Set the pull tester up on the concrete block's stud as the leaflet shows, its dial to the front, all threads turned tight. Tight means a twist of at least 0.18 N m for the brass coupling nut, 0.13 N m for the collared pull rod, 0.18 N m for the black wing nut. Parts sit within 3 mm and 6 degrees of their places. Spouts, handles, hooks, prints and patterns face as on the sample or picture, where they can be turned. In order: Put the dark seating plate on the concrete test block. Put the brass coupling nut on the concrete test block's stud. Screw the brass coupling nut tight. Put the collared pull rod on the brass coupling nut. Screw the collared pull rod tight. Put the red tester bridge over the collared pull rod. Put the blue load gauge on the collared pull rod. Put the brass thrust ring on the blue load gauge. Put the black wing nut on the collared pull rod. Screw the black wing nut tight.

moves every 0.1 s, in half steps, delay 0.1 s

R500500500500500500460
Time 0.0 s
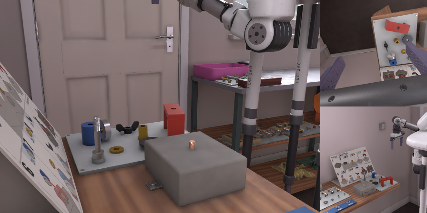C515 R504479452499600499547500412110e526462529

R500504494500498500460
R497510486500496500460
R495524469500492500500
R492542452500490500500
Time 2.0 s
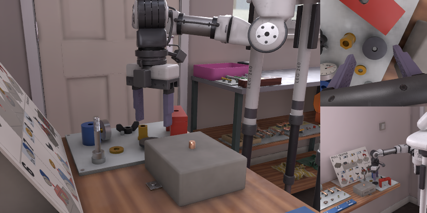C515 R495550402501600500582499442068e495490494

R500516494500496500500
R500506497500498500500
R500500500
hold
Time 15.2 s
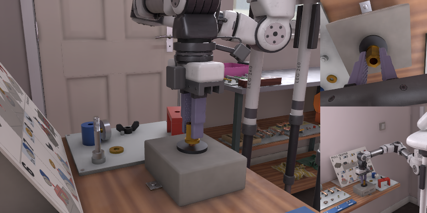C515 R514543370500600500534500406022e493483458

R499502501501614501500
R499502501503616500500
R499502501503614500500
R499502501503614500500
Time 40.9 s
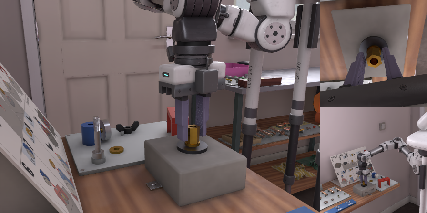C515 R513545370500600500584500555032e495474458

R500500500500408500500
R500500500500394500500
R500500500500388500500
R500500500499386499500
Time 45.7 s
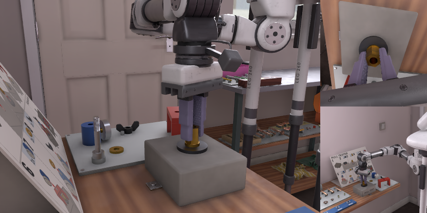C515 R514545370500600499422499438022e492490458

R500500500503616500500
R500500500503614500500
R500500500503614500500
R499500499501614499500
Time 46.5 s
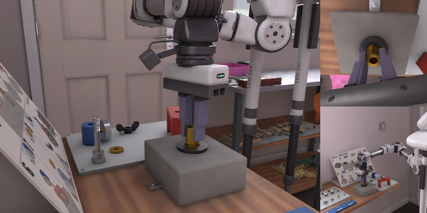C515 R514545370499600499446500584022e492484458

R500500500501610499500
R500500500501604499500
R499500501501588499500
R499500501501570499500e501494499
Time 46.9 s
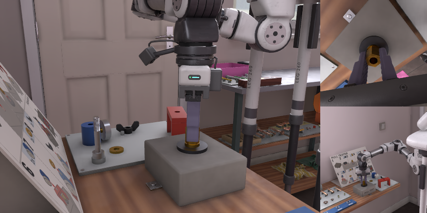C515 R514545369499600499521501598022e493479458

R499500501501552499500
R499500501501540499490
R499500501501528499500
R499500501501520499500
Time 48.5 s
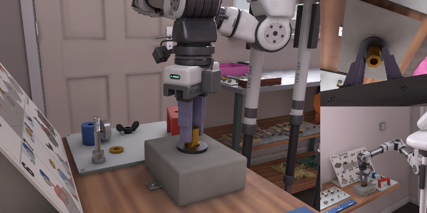C515 R513545370500600500559500580031e494477458

R500488500500484500500
R500474500500464500500
R497456500499440499500
R486448503499420499500
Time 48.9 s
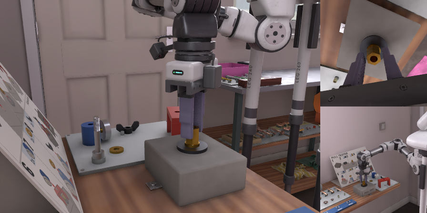C515 R513542370500600500549500587031e494476458

R460452511500410500500
R435462519500408500500
R415474525500406500500
R404484528500404500500
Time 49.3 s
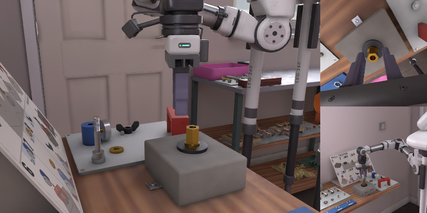C515 R506532372500600500489500599031e494477462

R399492529500404500500
R399498529500406500500
R404506528499406501500
R411510526499406501500
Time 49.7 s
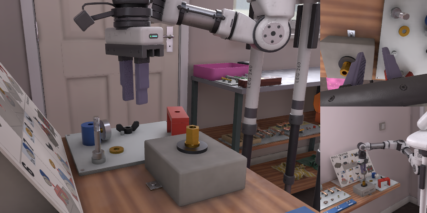C515 R485530378500600500428500569031e492481468

R426514522500408500500
R448518515500420500500
R469518508499442501500
R484514504499464501500
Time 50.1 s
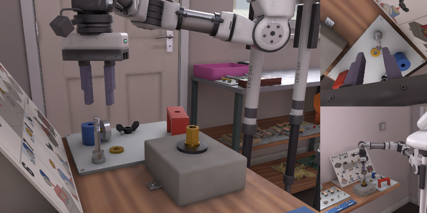C515 R469533383500600500401500512031e491486470

R496506501500484500500
hold
hold
hold
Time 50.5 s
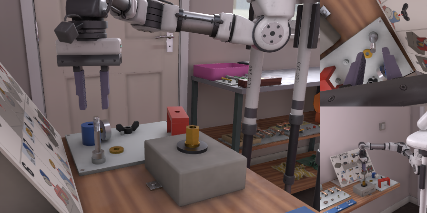C515 R467535384500600500400500496031e491488470

R500508500
R501518501
R503534503
R503548503
R501562501e497538508
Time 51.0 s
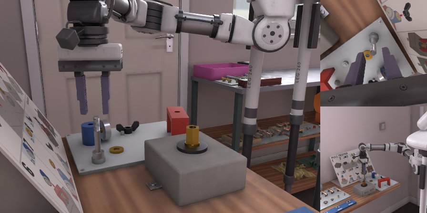C515 R468538384500600500400500496031e491489471

R500566500
R500560500
R500546500
R500530500
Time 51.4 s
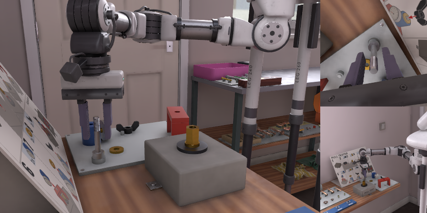C515 R468552384500600500400500496031e490497472

R500520500
hold
R500502500
hold
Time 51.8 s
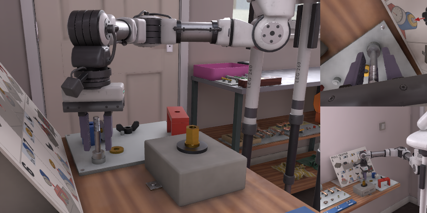C515 R468556384500600500400500496031e490499472

hold
R500500500500500500476
hold
hold
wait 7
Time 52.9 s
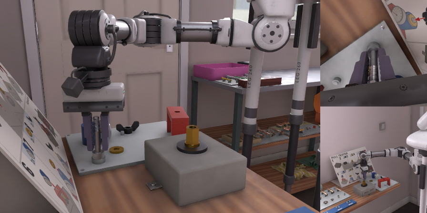C515 R468556384500600500400500496012e490499472

R500498500
R500492500
R500484500500498500500
R504470499500494500500
R510458496500486500500
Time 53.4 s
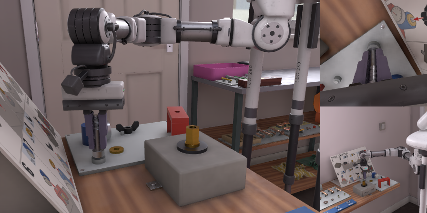C515 R468555384500600500400500496011e490498472

R528450489500462500500
R547450485500436500500
R564452479500416500500
R569456476500404500500
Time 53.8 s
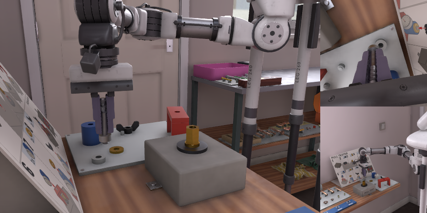C515 R473545382500600500405500469011e491493471

R572460474500398500500
R575466474500398500500
R577470475500398500500
R577472475501398499500e502500467
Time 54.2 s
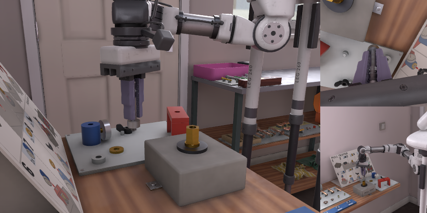C515 R489537376499600500449499414011e491490467

R571476475501398499500
R564482476500398497500
R551486483499402499500e506474477
R541492488500408500500e506472483
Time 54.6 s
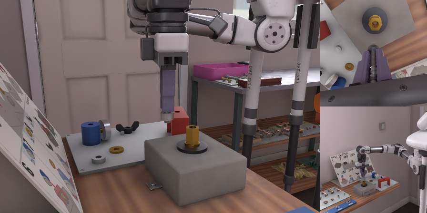C515 R504532371500600500522500402011e491490460

R528496492500430500500
R517500494500456500500
R506500497500478500500
hold
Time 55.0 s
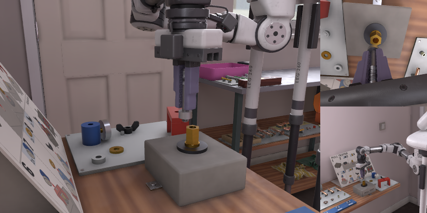C515 R510531369499600500567500426011e492487457

hold
hold
R508502503
R516504504
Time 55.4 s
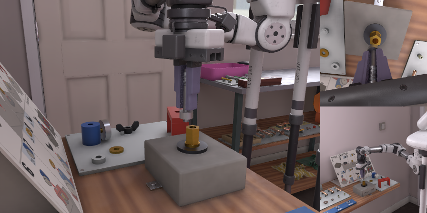C515 R511531369499600500570500429011e492487457

R516506504
R510508504
R506510503
R501510501
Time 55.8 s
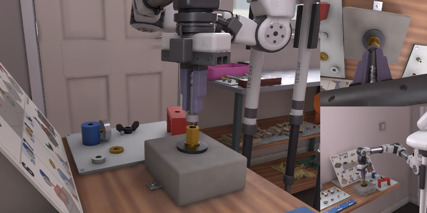C515 R514533370499600500570500429011e492487457

R500508500
R500506500
R500502500500500500500
hold
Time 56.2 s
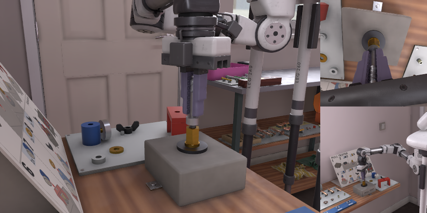C515 R514534370500600500570500428011e492488457

hold
R500502500500540500500
R500502500500582500500
R500502500500606500500
R500502500500612500500
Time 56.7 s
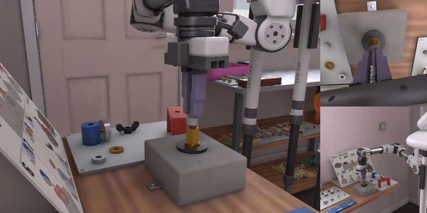C515 R514534370500600500547500412011e492487457

R500502500500614500500
R500502500500614500500
R500502500501614499500
R499502501503614500500
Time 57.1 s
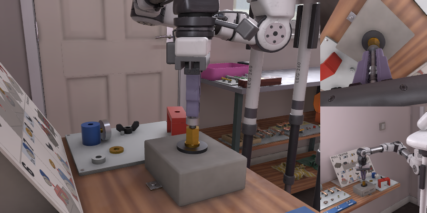C515 R514534370500600499467499406011e493482458

R499502501503614500500
R499502501503614500500
R499502501503614500500e506480500
R499502501503614500500
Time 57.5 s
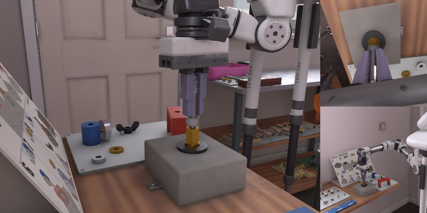C515 R514534370500600499408500461011e494477459

R499502501503616500500
R500502503503616500500
R499502501501614499500e501496499
R499502501501614499500e497508497
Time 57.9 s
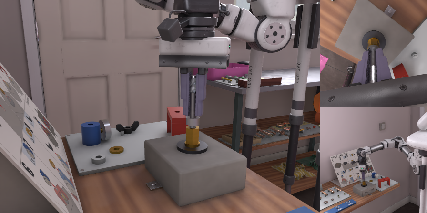C515 R514534370499600499409500542011e496471459

R499502501501614499500
R499502501501614499500e499504499
R499502501501614499500e499506499
R499502501501614499500e500500500
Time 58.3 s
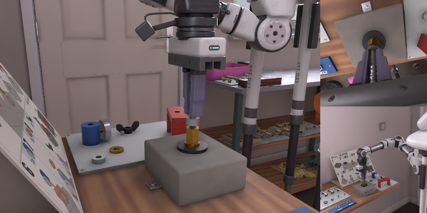C515 R514534370499600499470501595011e496471459

R500502503501614499500e499506499
R499502501501614499500
R500502503501610499500e504488501
R500502503501598499500
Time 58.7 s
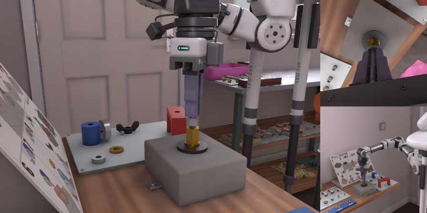C515 R514534370499600499551501586011e496471459

R500502503501560499500
R500502503501522499500
hold
hold
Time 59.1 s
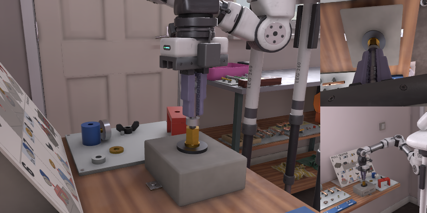C515 R514534369499600500584501554011e497468459

R500500500500500500500
hold
hold
hold
R500500500500500500500
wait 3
R500500500500500500510
R500500500500500500508
hold
